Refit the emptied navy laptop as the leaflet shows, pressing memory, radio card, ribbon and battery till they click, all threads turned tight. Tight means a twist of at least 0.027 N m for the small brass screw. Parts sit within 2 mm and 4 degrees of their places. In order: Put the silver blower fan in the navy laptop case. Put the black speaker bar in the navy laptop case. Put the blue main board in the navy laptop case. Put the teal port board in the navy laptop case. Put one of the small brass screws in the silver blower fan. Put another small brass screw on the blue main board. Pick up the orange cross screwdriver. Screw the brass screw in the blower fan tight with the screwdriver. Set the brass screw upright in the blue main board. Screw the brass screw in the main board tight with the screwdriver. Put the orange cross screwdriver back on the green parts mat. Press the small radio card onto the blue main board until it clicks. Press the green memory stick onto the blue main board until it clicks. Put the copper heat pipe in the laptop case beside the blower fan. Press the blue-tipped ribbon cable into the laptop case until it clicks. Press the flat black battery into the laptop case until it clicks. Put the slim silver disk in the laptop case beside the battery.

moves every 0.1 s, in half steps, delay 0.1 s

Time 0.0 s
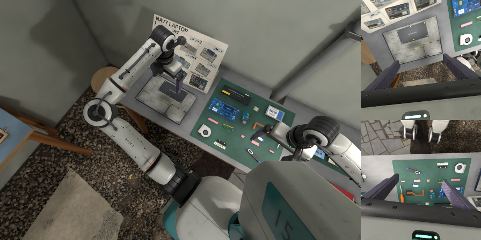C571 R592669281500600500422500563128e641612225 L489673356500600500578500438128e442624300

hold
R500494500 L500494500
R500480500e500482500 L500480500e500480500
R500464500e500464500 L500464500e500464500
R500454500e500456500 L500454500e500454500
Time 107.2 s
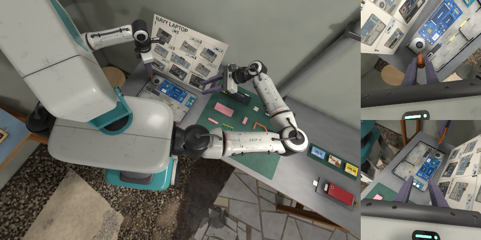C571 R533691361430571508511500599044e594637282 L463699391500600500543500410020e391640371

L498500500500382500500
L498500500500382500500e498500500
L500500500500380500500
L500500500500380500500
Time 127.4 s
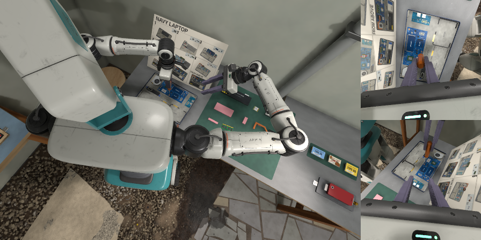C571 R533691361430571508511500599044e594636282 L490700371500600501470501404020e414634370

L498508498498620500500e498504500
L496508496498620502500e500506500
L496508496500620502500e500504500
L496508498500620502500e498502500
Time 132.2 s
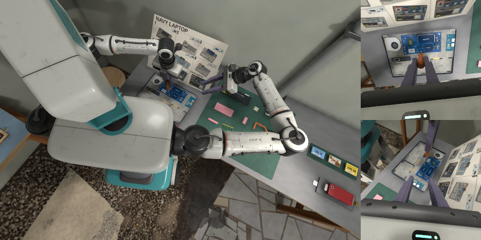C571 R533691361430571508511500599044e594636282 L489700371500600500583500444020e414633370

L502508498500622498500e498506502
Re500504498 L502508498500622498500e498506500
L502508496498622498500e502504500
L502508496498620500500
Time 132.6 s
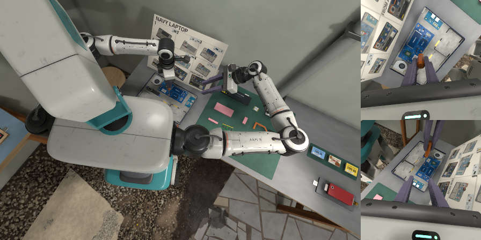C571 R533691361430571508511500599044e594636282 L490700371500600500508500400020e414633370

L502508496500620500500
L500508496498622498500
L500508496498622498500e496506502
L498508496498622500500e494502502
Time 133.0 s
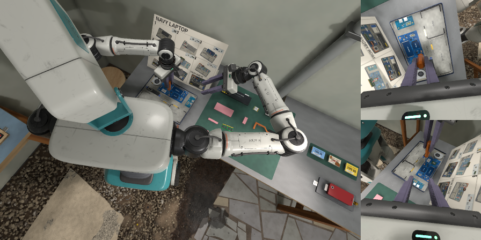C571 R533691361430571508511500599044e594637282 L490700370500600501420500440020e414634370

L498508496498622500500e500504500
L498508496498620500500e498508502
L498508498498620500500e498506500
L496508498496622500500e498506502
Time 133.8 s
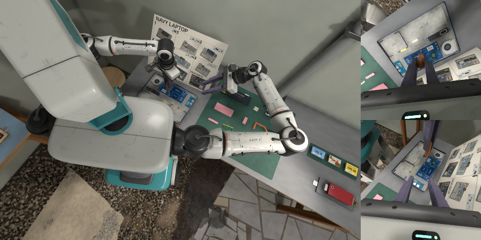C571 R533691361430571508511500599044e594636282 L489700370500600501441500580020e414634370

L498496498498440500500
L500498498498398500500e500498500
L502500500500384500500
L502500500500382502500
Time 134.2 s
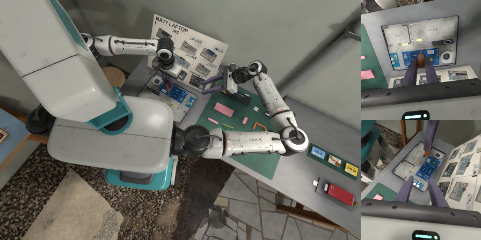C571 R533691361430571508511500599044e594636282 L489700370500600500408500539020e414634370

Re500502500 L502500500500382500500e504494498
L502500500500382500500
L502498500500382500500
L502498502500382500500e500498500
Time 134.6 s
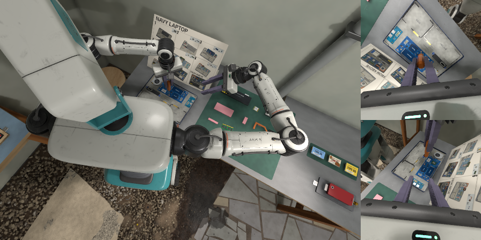C571 R533691361430571508511500599044e594636282 L489700370500600500412500453020e414634370

Re500502498 L502500502500382500500
L502502502500382500500e500496500
Re500504498 L502500502500382500500
L500498502500382500500e500496500
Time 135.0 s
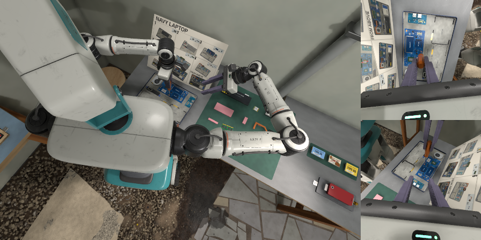C571 R533690361430571508511500599044e594636282 L490700371500600500482500402020e414634370

Re500508498 L500500500498382500500
L500500502500382500500e498494500
L498502502500382500500
L498498502500382500500e498490500
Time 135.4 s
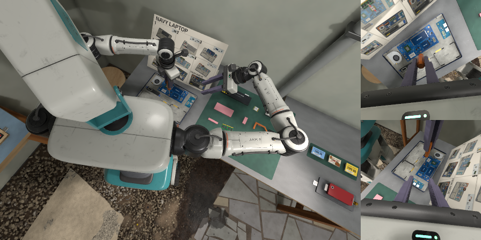C571 R533691361430571508511500599044e594635282 L490700371500600501573500432020e414633370

L498502500498382500500
L498500502500382500500
L498498500500382500500e498494500
L498500498500382500500
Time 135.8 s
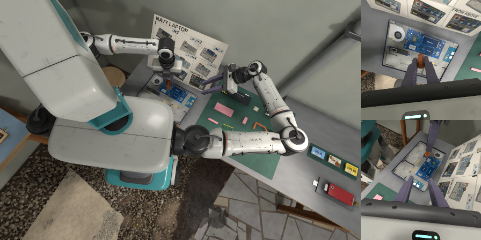C571 R533691361430571508511500599044e594636282 L489700371500600500600500504020e414632370

L498500498500382500500
L498502500500400500500e500494500
L498506500500446500500
L498508500500484500500
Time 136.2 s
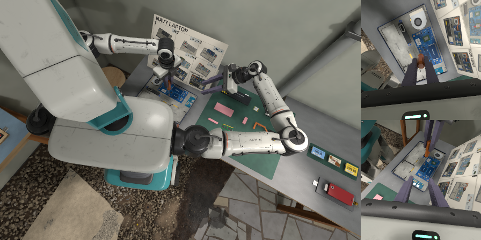C571 R533691361430571508511500599044e594636282 L489700371500600500567500574020e414631370

hold
hold
L500508500498550500500
L500508500498600502500
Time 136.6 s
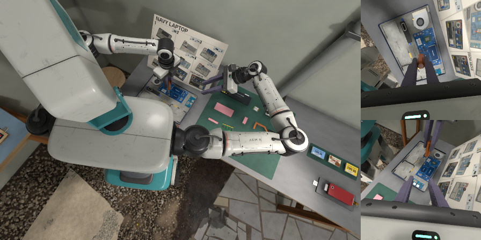C571 R533691361430571508511500599044e594636282 L489700371500600501570500571020e414631370

L502508500500618500500
L502508498500620500500e500504500
L502508498500622500500e500502500
L502508498500622500500e502504500
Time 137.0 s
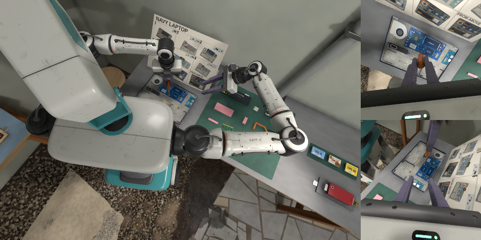C571 R533691361430571508511500599044e594636282 L489700371500600501600500493020e414632370

L502508498498620500500e502506500
L502508498498620500500
L502508498500622500500
L502508496500622500500
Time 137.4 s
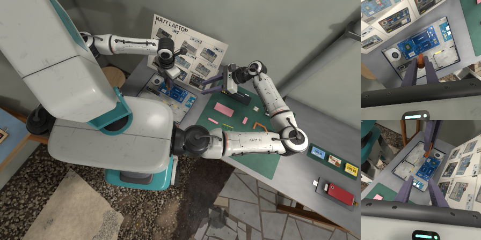C571 R533691361430571508511500599044e594636282 L490700371500600500557500418020e414632370

L500508496500620500500e502506500
L500508496500620500500
L500508496498622500500
L498508496498622502500e498504500
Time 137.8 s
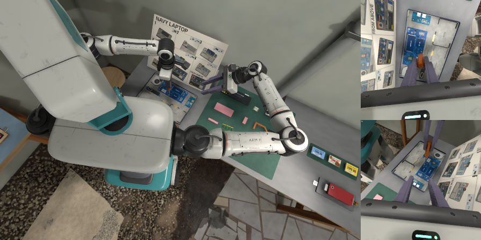C571 R533691361430571508511500599044e594636282 L490700370501600501471501404020e414633370

L498508496498622500500
L498508498498622500500
L498508498500620502500e498504500
L496508498500620502500
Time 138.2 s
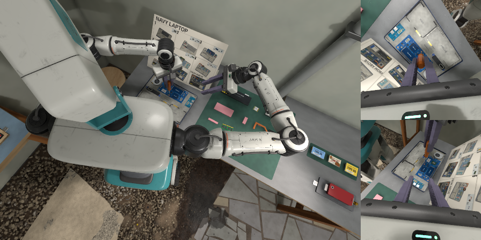C571 R533691361430571508511500599044e594636282 L490700370501600500407501464020e414634370

L496508498500620502500
Re500502500 L496508500498620502500e498502500
L496508500498622502500
L494508500500614502500
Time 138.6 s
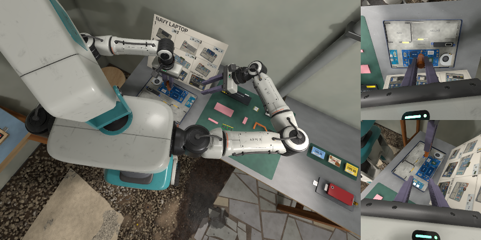C571 R533691361430571508511500599044e594636282 L489700370501600500413501550020e414634370

L496502500500570502500
L496498502498518502500
L500498500498456502500
Re500502500 L502498498500406500500e502492500
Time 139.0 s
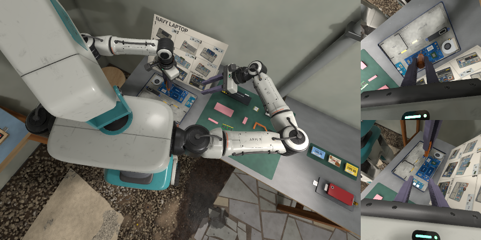C571 R533691361430571508511500599044e594636282 L489700370500600499436500577020e414634370

L502498498502386500500
L502498500500384500500
L502500500500382500500
L502500500500382500500e500496500
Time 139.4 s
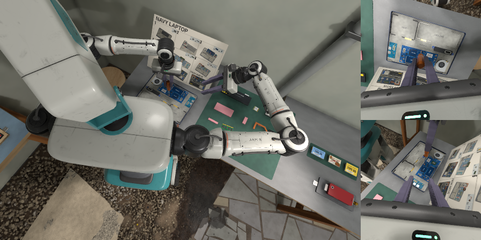C571 R533691361430571508511500599044e594636282 L489700370500600499400500502020e414634370

Re500504500 L502500500500382500500
L502500502500382500500e500494500
Re500504498 L502500502500382500500
L502500502500382500500e504490498
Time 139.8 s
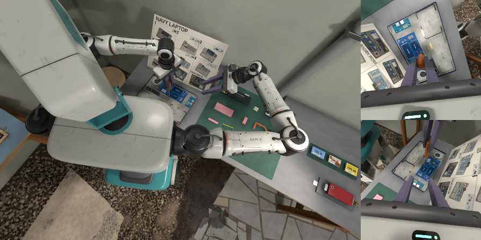C571 R533690361430571508511500599044e594636282 L490700370501600500436500423020e414633370

Re500506498 L502502502500382500500
L500498502500382500500
L498498500498382500500
L498502502498382500500
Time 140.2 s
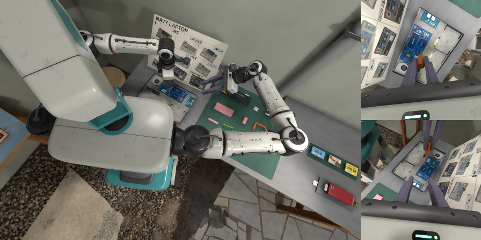C571 R533691361430571508511500599044e594636282 L490700370500600500530500405020e414631370

L500500504500382500500
L500500502500382500500
L498500500500382500500
L498500500500382500500e498492500
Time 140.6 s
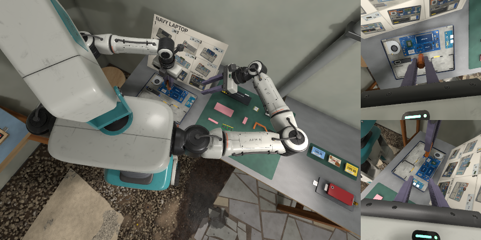C571 R533691361430571508511500599044e594636282 L490700371500600500589500454020e414632370

L498500500500382500500
L498498500500382500500
L498500498500382500500e498496500
L498500498500390500500
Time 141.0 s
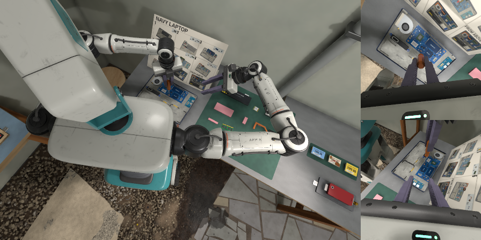C571 R533691361430571508511500599044e594636282 L489700371500600500591500541020e414631370

L498506500500430500500
L498510500
hold
hold
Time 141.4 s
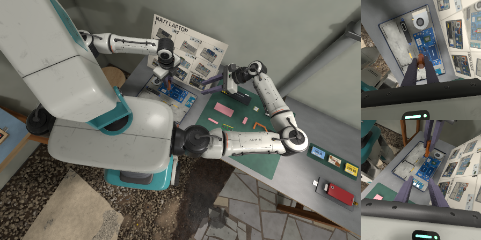C571 R533691361430571508511500599044e594636282 L489700371500600501567499575020e414631370

L500508500498550502500e500502500
Re500502500 L500508500498600502500e502502500
L500508498500618500500e502506500
L502508498500620500500e502508500
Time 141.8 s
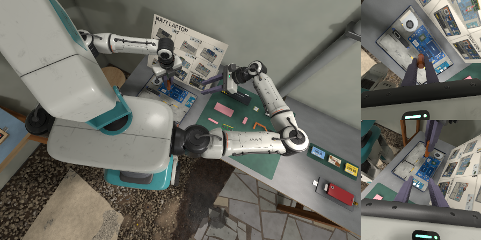C571 R533691361430571508511500599044e594636282 L489700371500600501593500536020e414630370

L502508500498620502500e500510500
L502508500498620500500e504508500
L502508498500622500500
L502508496500622500500
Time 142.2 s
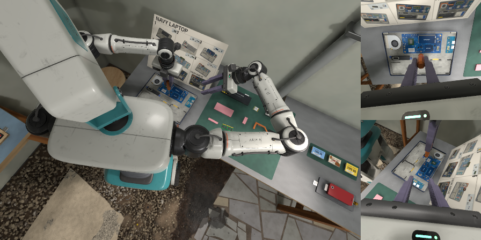C571 R533691361430571508511500599044e594636282 L489700371500600500587500450020e414631370

L502508496500622500500
L502508496498622500500e502508500
L502508496498620500500e500502500
L502508496498620500500e500504500
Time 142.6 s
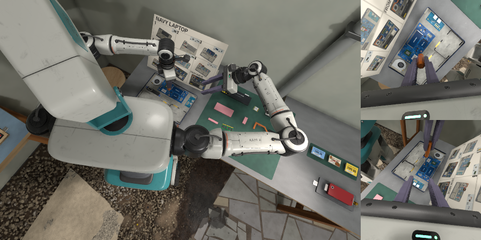C571 R533691361430571508511500599044e594637282 L490700371500600501515501401020e414632370

L500508496498622500500e500506500
L500508496498622500500e498508502
Re500494500 L498508496498620500500e496510502
L498508496498620500500e494510502
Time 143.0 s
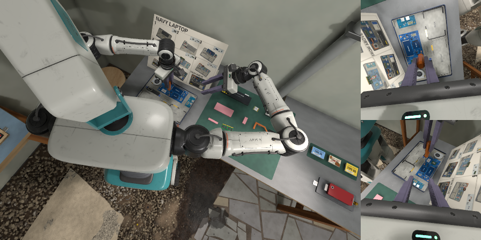C571 R533690361430571508511500599044e594636282 L490700370500600501432501427020e415632369

Re500506498 L498508496498620500500e498508500
L498506496496620502500e498506500
L496506498496620502500
L496506498498620502500
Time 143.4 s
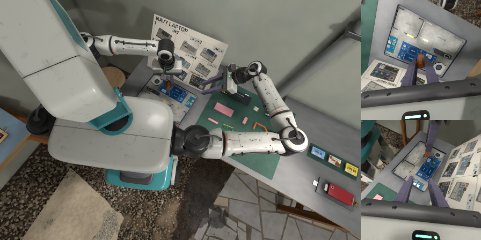C571 R533691361430571508511500599044e594637282 L489700370500600501400500507020e414633370

L496506498498620502500e500506500
L496506498498612502500
L496502498496570502500
L498498498496518502500
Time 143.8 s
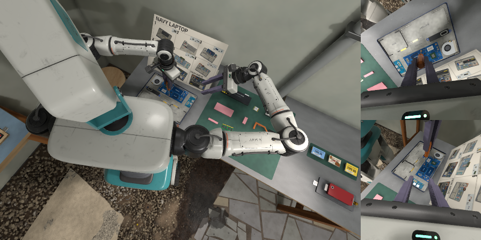C571 R533691361430571508511500599044e594636282 L489700370501600501438499578020e414634370

L498496498496456502500e502494500
Re500502500 L498496496498408502500
L502500498500386502500e504492498
L504500500500382500500
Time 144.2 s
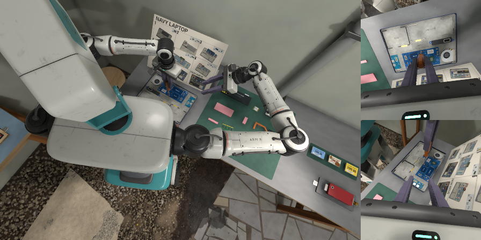C571 R533691361430571508511500599044e594637282 L489700370500600499406500535020e414634370

L504498500500382500500
L502500500500382500500
L502500502500382500500e498494500
L502500500500382500500
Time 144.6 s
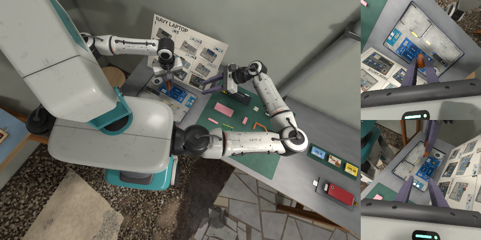C571 R533691361430571508511500599044e594637282 L490700370500600499414500449020e414633370

L502500500500382500500
L500500502500382500500e500496500
L500500502500382502500
L500500502500382502500
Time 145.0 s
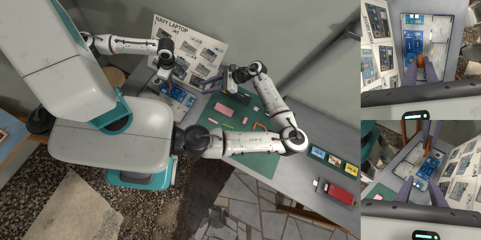C571 R533691361430571508511500599044e594636282 L490700370500600500486500401020e414632370

L500500502500382500500e498496500
L500500502500382500500
L498500502500382500500e498492500
L498500502500382500500
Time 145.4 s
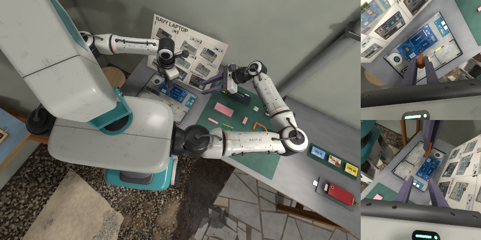C571 R533691361430571508511500599044e594636282 L490700371500600500560500420020e415632369

L498498502500382500500
L498500500500380500500e498494500
L498500500500380500500
L498500500500382500500
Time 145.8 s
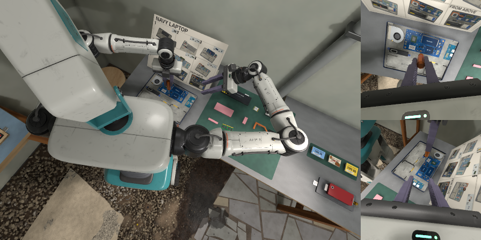C571 R533691361430571508511500599044e594636282 L489700371500600500600500498020e414630369

L498500500500382500500e496494500
L498502500500390500500
L498506500500432500500
L498510500500476500500
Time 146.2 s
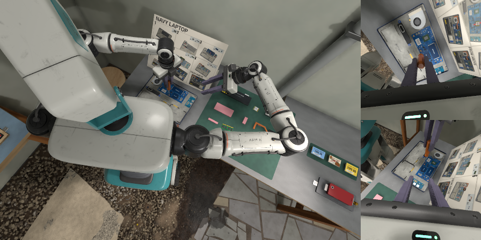C571 R533691361430571508511500599044e594637282 L489700371500600500570500572020e414629369

hold
hold
L498504500
L498496500
L494466502500498502500
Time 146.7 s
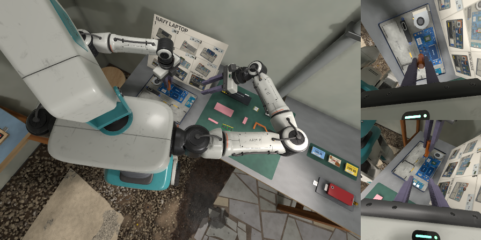C571 R533691361430571508511500599044e594636282 L489700371501600500566500575020e413630370

L484436501500496502500e490458497
L454430499500494500500
L424442500500492500500
L402464502500492500500
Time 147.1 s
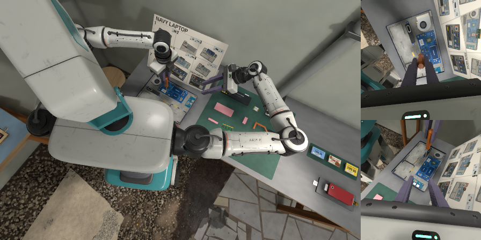C571 R533691361430571508511500599044e594637282 L484690371500600501564500577020e409623370

L392480502498492502500
L390488500498492502500
L390490500498492502500
L388490502500492502500e393496476
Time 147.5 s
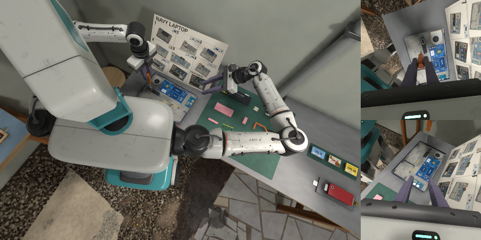C571 R533691361430571508511500599044e594637282 L458683371500600501558499581020e380621369

L390490502500492502500e396496468
L392492500498492502500e398500460
L398492500498492502500e408506457
L414492501500492502500
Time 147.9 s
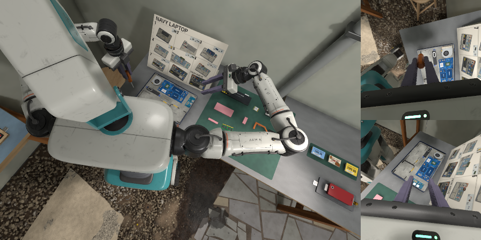C571 R533691361430571508511500599044e594636282 L437681371500600500554500584020e363621363

L434494500500492502500
L464496500
hold
L500500502
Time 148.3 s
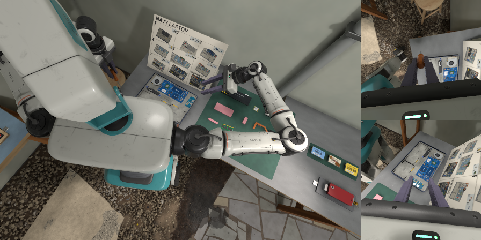C571 R533691361430571508511500599044e594636282 L423680371500600500549500587020e350622355

hold
R498502500500500498471
R488514501495506488500
R476528503487510475500
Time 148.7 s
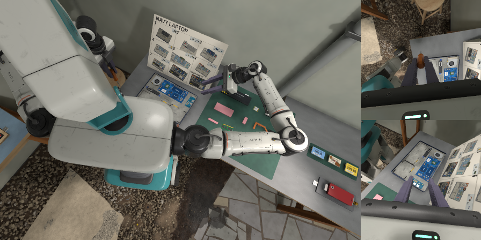C571 R533691361430571508511500599044e594636282 L423680371499600500549500587020e350622355

R466538502486512469500
R460544504488514469500
R456548503490514469500
R454548503490514469500
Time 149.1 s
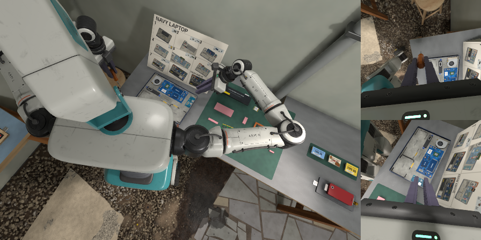C571 R526699362447585506521506598015e593637290 L423680371499600500549500587020e350622355

R454548503490514469500
R454548503490516469500
R454548503492516469500
R458548502494516468500
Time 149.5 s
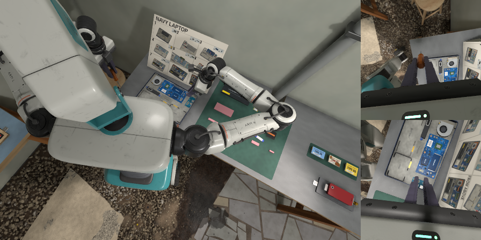C571 R516710362469595503532508594015e589638307 L423680371499600500549500587020e350622355

R464544502494516468500e448500595
R470542502494516470500
R480540503497514478500
R488538501499510486500
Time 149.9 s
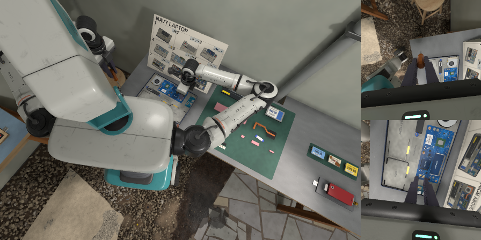C571 R507721363495600500546502589015e575640331 L423680371499600500549500587020e350622355

R496524498500504492500
hold
hold
hold
